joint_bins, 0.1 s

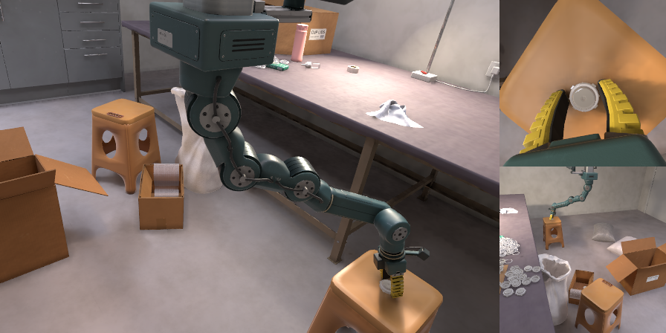R joints 29 26 36 11 -3 -56 9, 455 -335 461, 23 -18 -96, -60 -80 1, 52. Torso joints 24. Base. Camera -420 -549 1243, 62 61 -50, 74 -66 11

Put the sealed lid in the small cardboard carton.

128 128 128 129 128 128 128 101 128 128 128 128
